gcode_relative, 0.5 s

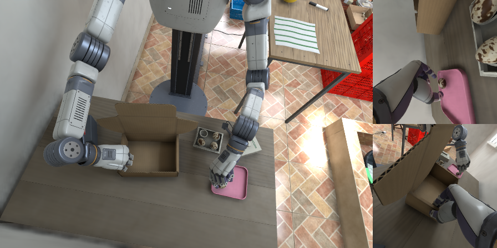R 643 -123 871, -13 -3 -99, -23 97 0, 4, tips 13 34 125, 17 53 126, 4 53 126, -13 54 120, -28 51 109. L 664 254 841, 54 37 -75, -56 83 0, 27, tips 15 -17 125, 15 -75 126, 6 -43 74, -10 -40 66, -21 -39 59. Base. Camera 819 74 1583, -44 1 -90, -16 98 9

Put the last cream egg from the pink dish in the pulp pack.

T1 G91 G1 X0.0 Y0.0 Z0.0 A0.0 B0.0 C0.0 S0.0
T1 M100 (index) 0.3 -1.3 -0.8
T2 G91 G1 X2.5 Y2.1 Z-15.5 A0.0 B0.0 C0.0 S2.6
T2 M100 (thumb) 0.2 -7.6 0.1
T2 M100 (index) 0.1 9.5 0.1
